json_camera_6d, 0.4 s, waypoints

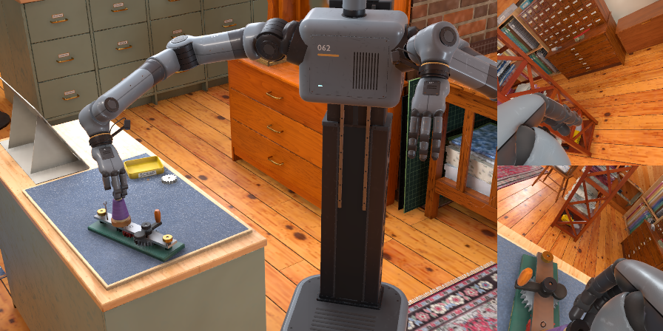R -364 74 1955, 4 89 45, 41 40 -82, 19, tips 16 26 124, 25 61 123, 6 63 123, -14 43 56. L 370 -52 1508, 4 89 45, 28 -44 85, 96, tips 17 13 122, 29 -106 123, 6 -107 125, -18 -107 121. Base. Camera 1094, -3 -89 -45
{"right": {"position": [-0.364, 0.074, 1.955], "rotation": [0.913, -0.216, 0.347, 0.407, 0.400, -0.821], "gripper": 0.019, "thumb": [0.016, 0.026, 0.124], "index": [0.025, 0.061, 0.123], "middle": [0.006, 0.063, 0.123], "ring": [-0.014, 0.043, 0.056]}, "left": {"position": [0.370, -0.052, 1.508], "rotation": [-0.959, -0.092, 0.269, 0.282, -0.443, 0.851], "gripper": 0.096, "thumb": [0.017, 0.013, 0.122], "index": [0.029, -0.106, 0.123], "middle": [0.006, -0.107, 0.125], "ring": [-0.018, -0.107, 0.121]}, "base": [0.000, 0.000, 0.000]}

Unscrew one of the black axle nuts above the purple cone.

{"right": {"position": [-0.361, 0.077, 1.953], "rotation": [0.955, -0.170, 0.244, 0.294, 0.421, -0.858], "gripper": 0.020, "thumb": [0.016, 0.027, 0.123], "index": [0.025, 0.064, 0.123], "middle": [0.006, 0.065, 0.123], "ring": [-0.014, 0.043, 0.056]}, "left": {"position": [0.372, -0.050, 1.507], "rotation": [-0.959, -0.093, 0.269, 0.282, -0.445, 0.850], "gripper": 0.096, "thumb": [0.017, 0.013, 0.122], "index": [0.029, -0.106, 0.123], "middle": [0.006, -0.107, 0.125], "ring": [-0.018, -0.107, 0.121]}, "base": [0.000, 0.000, 0.002]}
